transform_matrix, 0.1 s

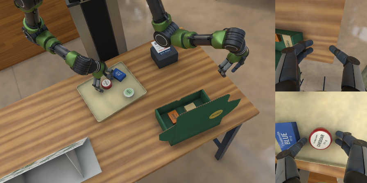R 189 -71 22, 10 6 -99, 54 -84 0, 76, tips 0 -47 145, 12 46 146, -12 46 146. L 440 499 142, 1 -17 -99, -7 98 -17, 42, tips 0 31 146, 12 -29 147, -12 -29 147. Base. Camera 1009 -48 1141, -53 9 -84, 32 94 -10
right matrix: 0.838 0.537 0.097 0.189 0.533 -0.844 0.063 -0.071 0.115 -0.001 -0.993 0.022; gripper: 0.076; thumb: 0.000 -0.047 0.145; index: 0.012 0.046 0.146; middle: -0.012 0.046 0.146
left matrix: -0.997 -0.070 0.008 0.440 -0.071 0.983 -0.172 0.499 0.004 -0.172 -0.985 0.142; gripper: 0.042; thumb: 0.000 0.031 0.146; index: 0.012 -0.029 0.147; middle: -0.012 -0.029 0.147
base: 0.000 0.000 0.000

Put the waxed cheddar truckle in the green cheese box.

right matrix: 0.838 0.537 0.097 0.190 0.533 -0.844 0.065 -0.071 0.117 -0.003 -0.993 0.021; gripper: 0.068; thumb: 0.000 -0.041 0.145; index: 0.012 0.041 0.146; middle: -0.012 0.040 0.146
left matrix: -0.997 -0.070 0.009 0.440 -0.071 0.982 -0.173 0.499 0.003 -0.173 -0.985 0.142; index: 0.012 -0.029 0.146
